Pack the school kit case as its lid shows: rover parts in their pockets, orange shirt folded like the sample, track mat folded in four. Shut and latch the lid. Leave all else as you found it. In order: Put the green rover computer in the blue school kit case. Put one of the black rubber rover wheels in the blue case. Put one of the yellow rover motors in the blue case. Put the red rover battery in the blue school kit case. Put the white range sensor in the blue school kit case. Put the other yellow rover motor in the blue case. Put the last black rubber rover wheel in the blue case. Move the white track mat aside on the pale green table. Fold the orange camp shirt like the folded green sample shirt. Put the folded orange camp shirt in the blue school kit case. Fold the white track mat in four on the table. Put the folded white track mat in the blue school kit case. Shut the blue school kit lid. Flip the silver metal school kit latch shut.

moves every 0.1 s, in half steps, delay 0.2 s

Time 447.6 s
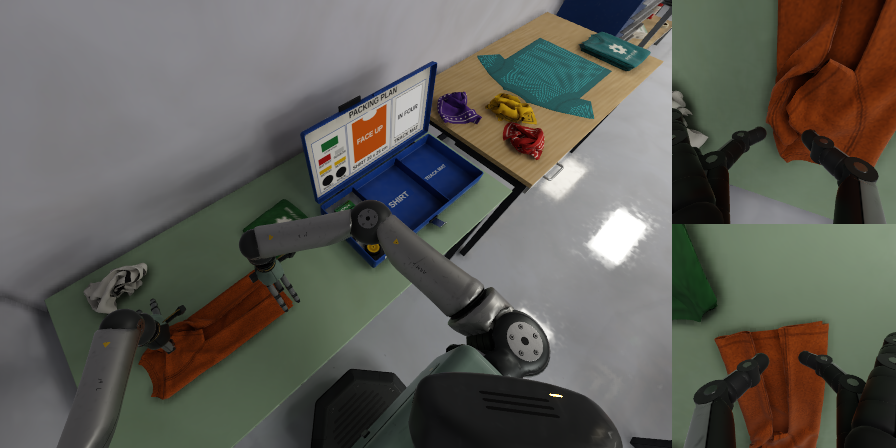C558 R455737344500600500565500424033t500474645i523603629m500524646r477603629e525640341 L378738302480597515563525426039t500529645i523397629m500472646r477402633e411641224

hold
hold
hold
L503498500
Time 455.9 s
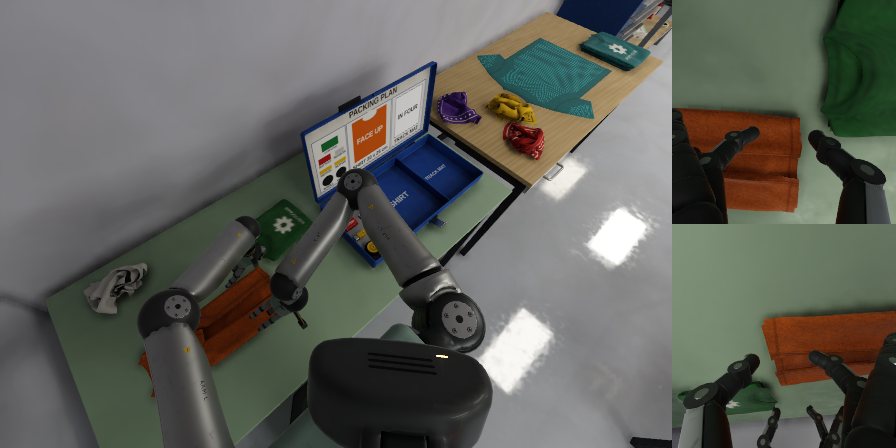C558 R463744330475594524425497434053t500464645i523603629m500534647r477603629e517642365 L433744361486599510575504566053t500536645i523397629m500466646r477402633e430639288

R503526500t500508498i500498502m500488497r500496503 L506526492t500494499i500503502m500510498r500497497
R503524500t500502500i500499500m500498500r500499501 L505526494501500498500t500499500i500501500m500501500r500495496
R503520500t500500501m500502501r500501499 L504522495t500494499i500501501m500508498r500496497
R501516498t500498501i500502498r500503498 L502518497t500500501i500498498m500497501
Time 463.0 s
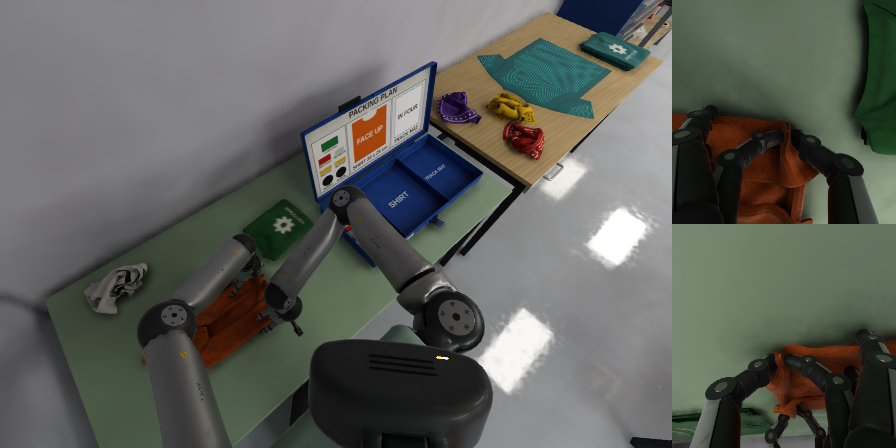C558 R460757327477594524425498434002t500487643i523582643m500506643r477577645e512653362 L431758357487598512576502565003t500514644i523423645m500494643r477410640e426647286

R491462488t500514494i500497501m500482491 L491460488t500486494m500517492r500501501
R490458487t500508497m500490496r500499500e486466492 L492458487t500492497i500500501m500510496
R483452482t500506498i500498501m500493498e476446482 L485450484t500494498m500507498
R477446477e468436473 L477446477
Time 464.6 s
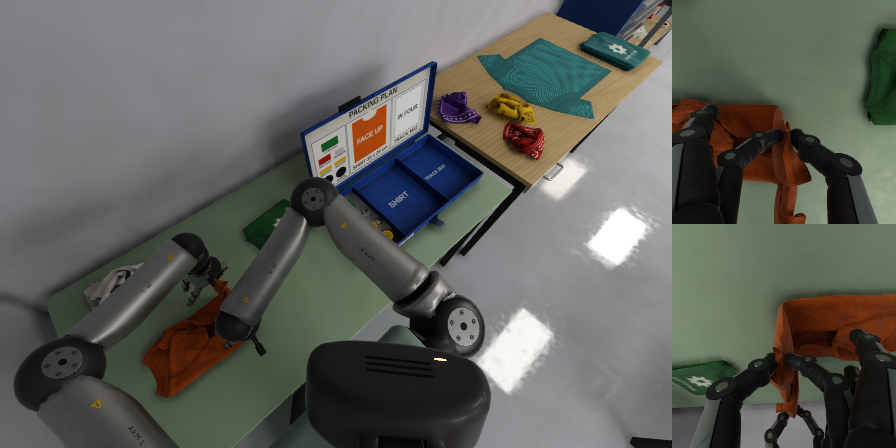C558 R440724309477594526425500434003t500487644i523578645m500507645r477577645e495621341 L411725340488598513575500566004t500514645i523423646m500493645r477412641e406622264

hold
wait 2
L503498500
R504500501
hold
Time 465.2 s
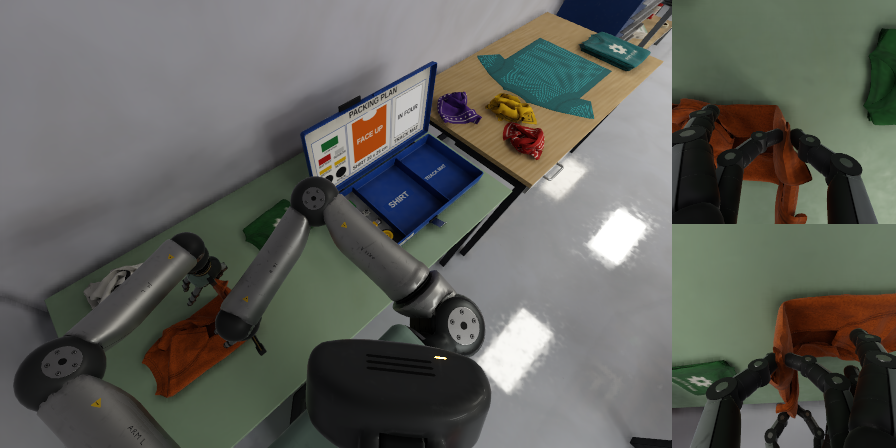C558 R440724309477594525425499434003t500487644i523578645m500507645r477577645e495621341 L411725340488598513575501566004t500514645i523423646m500493645r477412641e406622264

hold
L504498498
B500504500
B500515500
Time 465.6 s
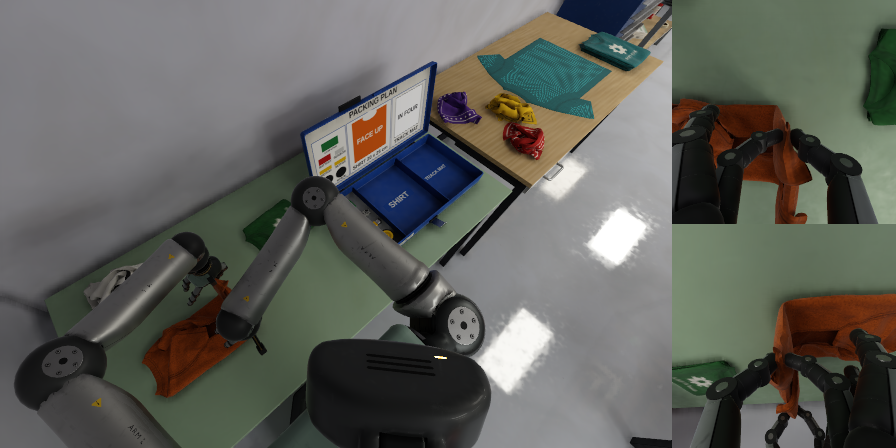C558 R440724310477594525425499434003t500487644i523578645m500507645r477577645e495621341 L411725340488598513575501566004t500514645i523423646m500493645r477412641e406622264

B500531500
B501543500
B501550500
B501551501
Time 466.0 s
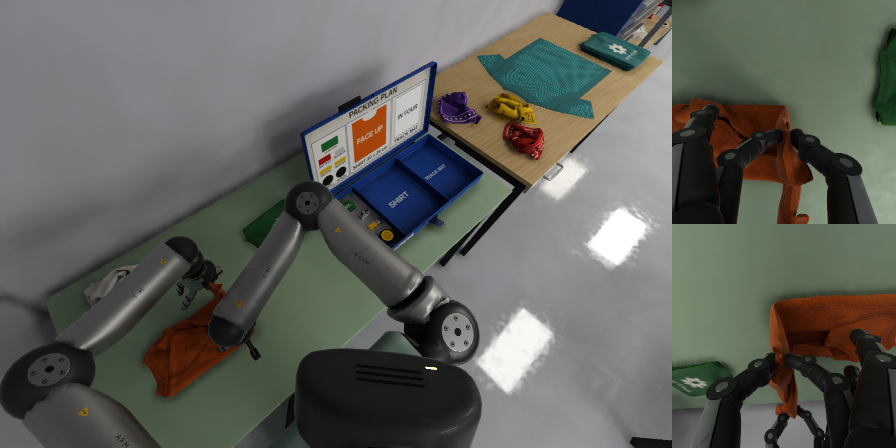C558 R432724303477594525425499434003t500487644i523578645m500507645r477577645e486621333 L403725333488598513575501566004t500514645i523423646m500493645r477412641e397622256

B500545500
R509496504502502501500 L509496504500500500500 B500534500
B500518500
R509498504
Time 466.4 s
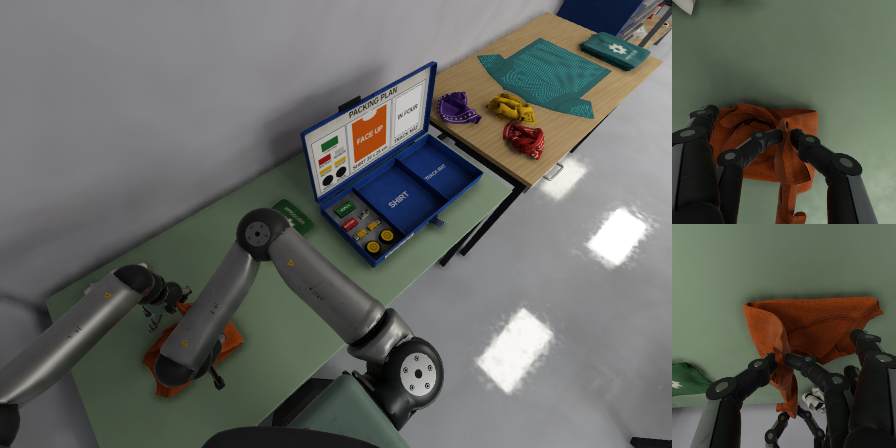C558 R416724289478594526424500434003t500487644i523578645m500507645r477577645e473621323 L387725320489598513575500566004t500514645i523423646m500493645r477412641e384622246

hold
hold
hold
hold
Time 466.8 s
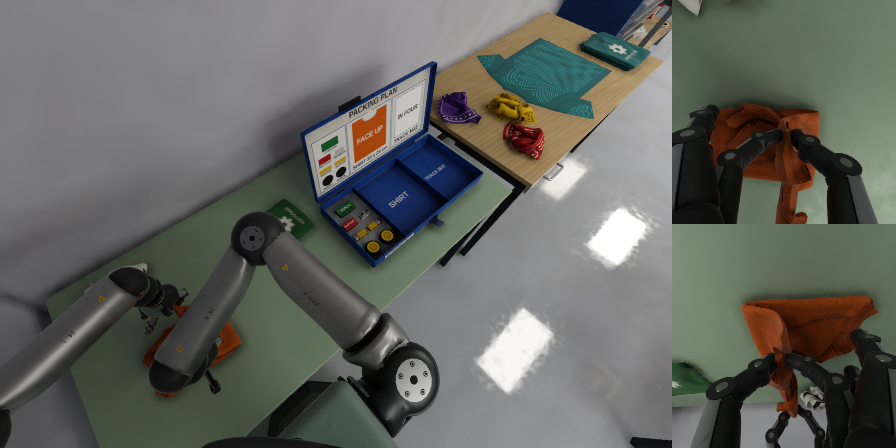C558 R416724289477594526424500435003t500487644i523578645m500507645r477577645e470621320 L387725320488598513575501566004t500514645i523423646m500493645r477412641e381622243

hold
hold
hold
hold
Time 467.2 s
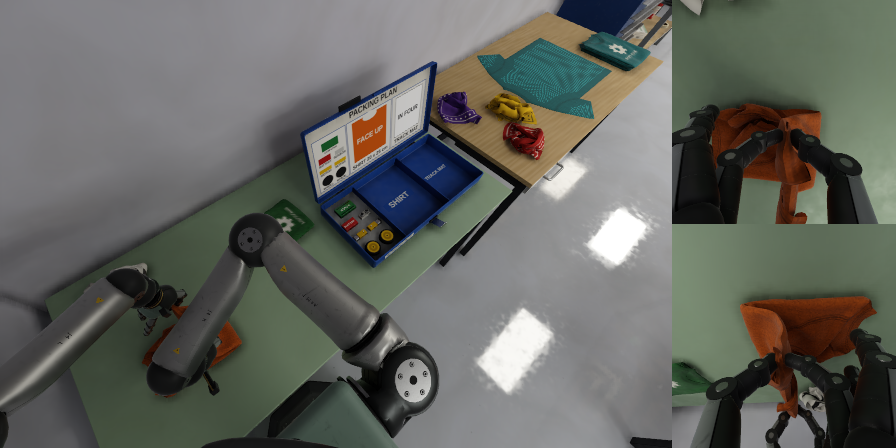C558 R415724288477594526424500435003t500487644i523578645m500507645r477577645e469621319 L386725319488598513575500566004t500514645i523423646m500493645r477412641e381622243

hold
hold
hold
hold
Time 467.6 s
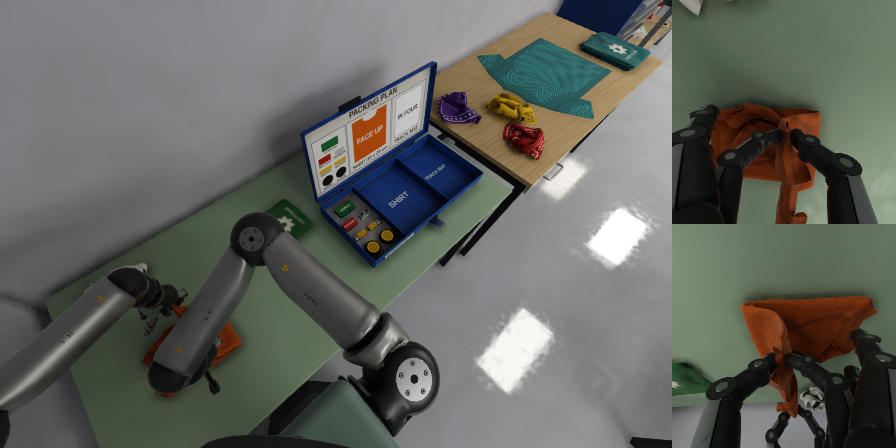C558 R415724288477594526424500435003t500487644i523578645m500507645r477577645e469621319 L386725319488598513575500566004t500514645i523423646m500493645r477412641e381622243

R486512485499500502500 L488512483499500502500
R470526470496498505500 L473526469498500503500
R462532464495498504500 L465530463498500503500
R461532465495498504500 L465530463498500503500
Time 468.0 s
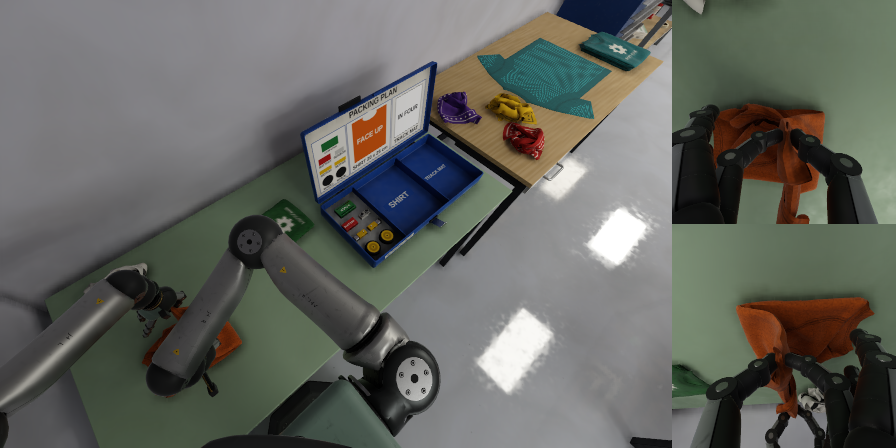C558 R412727285476594525425498434003t500487644i523578645m500507645r477577645e467624317 L383728316487598512575502566004t500514645i523423646m500493645r477412641e379623241

R469532469496498505500 L471532468498500503500
R475530476496500505500 L478530473
R479530479 L479528474498500503500
R479530479498500503500 L480530477498500503500
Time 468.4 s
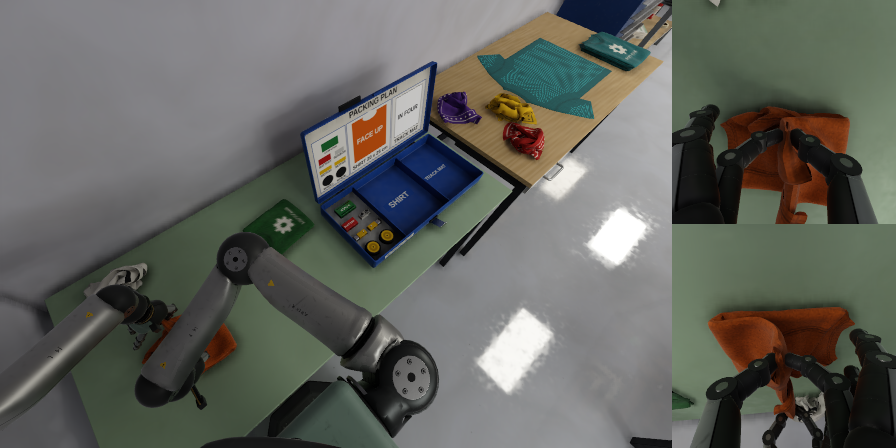C558 R404734279473594522425494434003t500487644i523578645m500507645r477577645e462630313 L376735309486598510575504566004t500514644i523423646m500493645r477412641e375627237

R477530477499498504500e483522477 L480532477498500503500
R479526479499498504500 L479528479
R490516487 L488514486
hold
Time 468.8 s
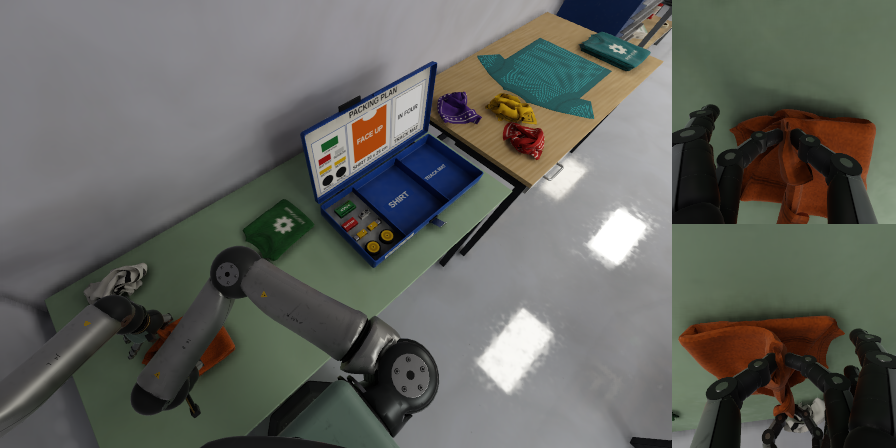C558 R398741274471594521426492434003t500487644i523578645m500507645r477577645e458636308 L370742304484598509575507566004t500514644i523423646m500493645r477412641e373630235

R503498500
L504498501
hold
hold
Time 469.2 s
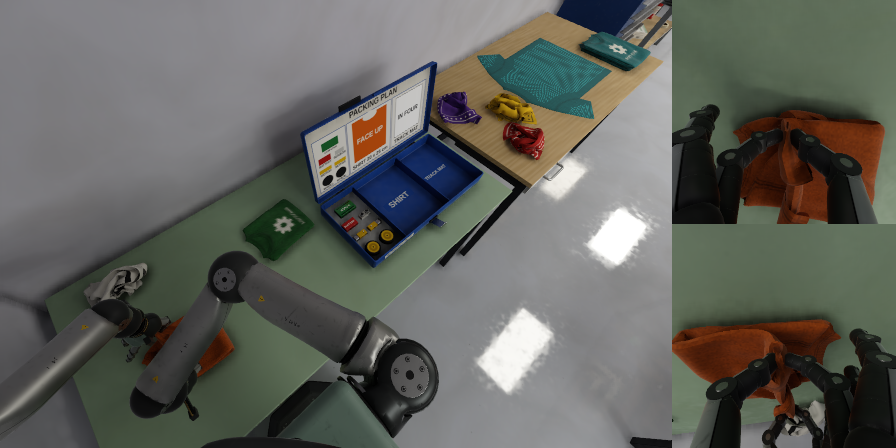C558 R398742274471593521426492434003t500487644i523578645m500507645r477577645e457636307 L370743304484598509575507566004t500514644i523423646m500493645r477412641e373630235

hold
hold
R493508492e495524496 L496508492
R482520484e490544493 L488518486e490522490
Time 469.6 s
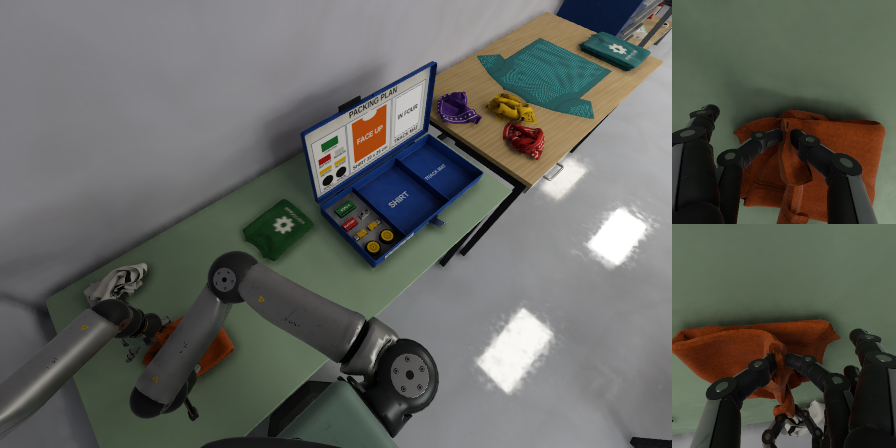C558 R397742273471593521426492433003t500487644i523578645m500507645r477577645e457636307 L370743303484598509575507566004t500514644i523423646m500493645r477412641e373631235

R479526479498500499500e489542484 L483522482501498498500e483532482
R480524480 L482520484e484528481
R485520484 L488518489501500498500
R491514488e494526491 L494514491
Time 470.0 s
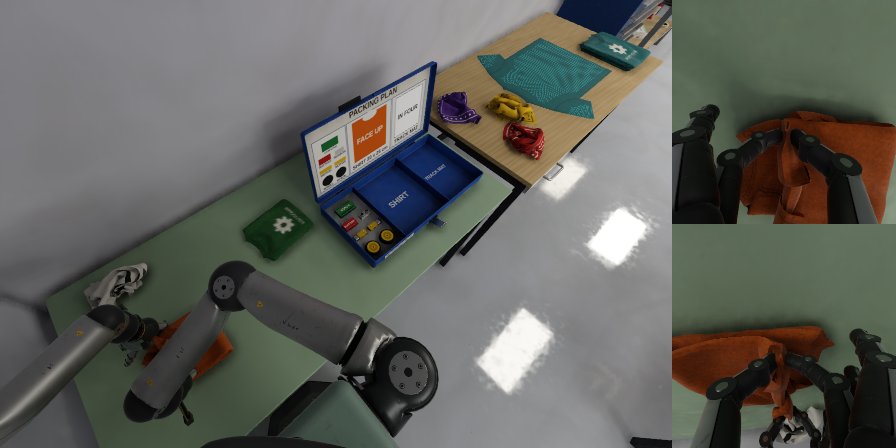C558 R393747270472594520426492434003t500487644i523578645m500507645r477577645e455644304 L366748300484598509575506566004t500514645i523423646m500493645r477412641e369636231

R493514490e498534496 L496512492501500498500
R492512491e498530493 L495512494e493518490
R495508494 L496508495e494516491
Le496512495
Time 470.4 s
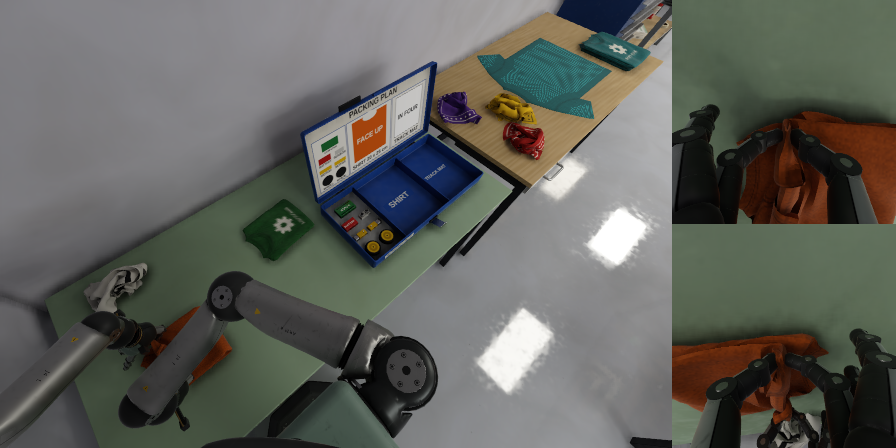C558 R390751268472594520426492434003t500487644i523578645m500507645r477577645e454650301 L365751299486598510575504566004t500514645i523423646m500492645r477412641e368638229

hold
hold
hold
hold
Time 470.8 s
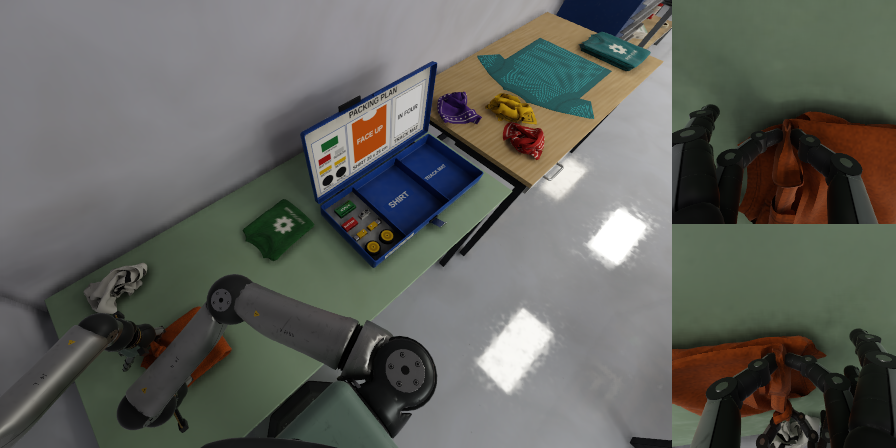C558 R390751267472594520426492434003t500487644i523578645m500507645r477577645e454650301 L364751298486598510575504566004t500514644i523423646m500492645r477412641e368639228

hold
R502496501
hold
hold
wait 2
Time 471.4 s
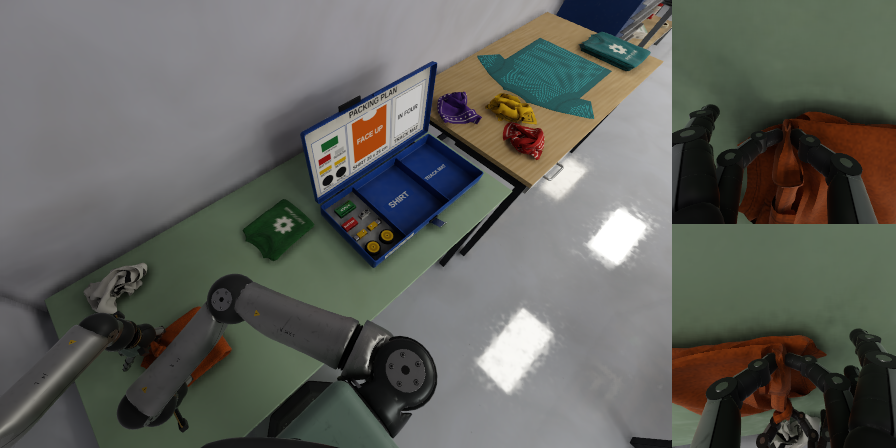C558 R390751267472594520426492434003t500487644i523578645m500507645r477577645e454650301 L364751298486598510575504566004t500514644i523423646m500492645r477412641e368639228

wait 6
R501498498499500502500t500505498i500502499m500494497r500502499 L501498498t500494497i500498499m500507497r500499499
R500498497498500503500t500495500i500510495m500506500r500511494 L500498497t500504499i500489494m500495500r500494495
R500498497t500483501i500518489m500521502r500514492 L498496496499500502500t500517501i500482489m500480502r500492494
R501496496498500503500t500478501i500517489m500526502r500518489 L498496496498500503500t500521501m500475502r500489492
R499496494i500513491m500521501r500516489 L500498497t500518500i500487491m500479501r500490492
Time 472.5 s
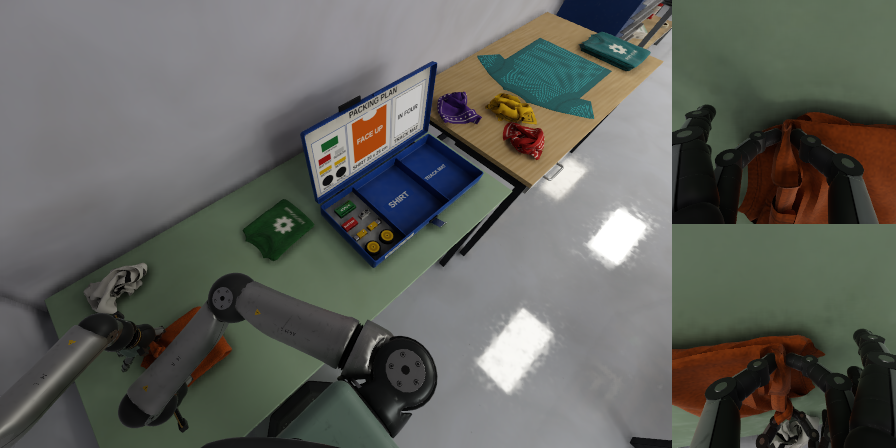C558 R389751267470594519426490434014t500482644i523587640m500514645r477586641e454650302 L364751298485598510575505566015t500519644i523413641m500486645r477408637e367639228

R500498497498498503500m500511500r500511491 L500498497499500502500t500511500i500491494m500489500
R501498496i500505496 L498496496499500502500t500505500i500493495e498512499
R500498497498500503500i500504497 L500496497i500496497r500497497e496514495
R498496496498500503500r500502498 L499498494498500503500e500512503
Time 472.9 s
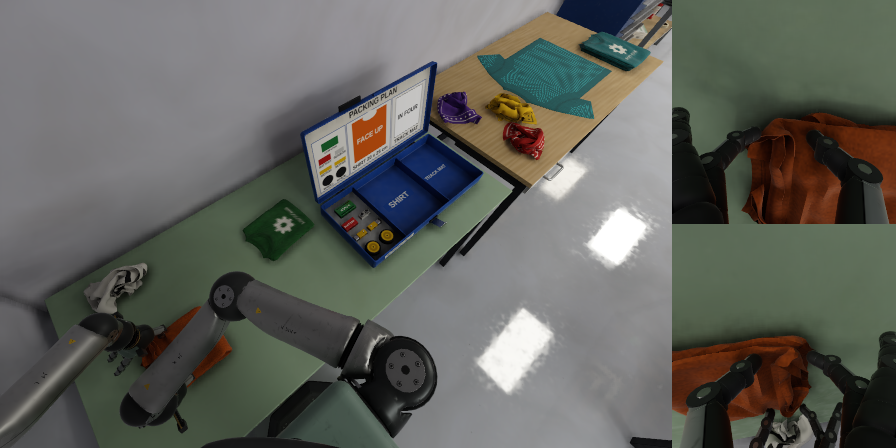C558 R389751266468593517427487433051t500465645i523600631m500534646r477600632e454651303 L363751297484598509575506566052t500535645i523399631m500466647r477400632e367640228

R500496497e504512508
R500496497498500503500r500502498e506518509 L500498497
R500498497498500503500e506518509 L500496497499500502500
R501498496498498503500e506512509 L498496496498500503500
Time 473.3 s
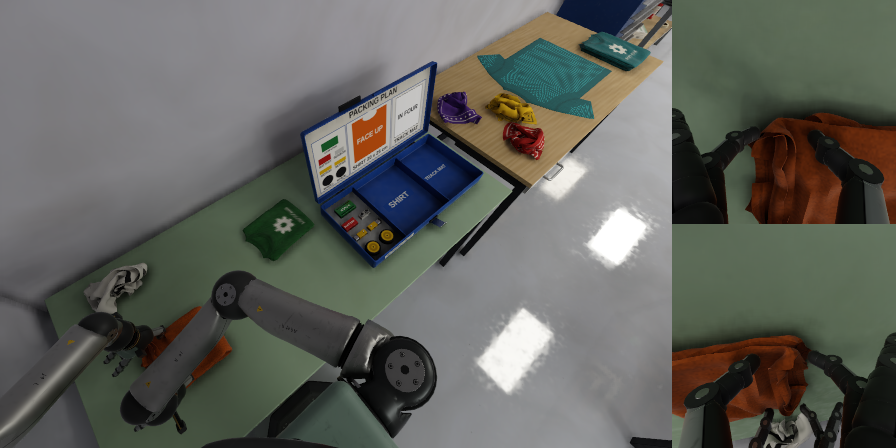C558 R388751265467593516427485434052t500464645i523603629m500534646r477598633e455653304 L362751297483598508575508566052t500536645i523398629m500466647r477400631e367641228

R501498496r500503498
R501498498500500503500 L501498498
R501498498r500504496
Rr500503497 L501498498
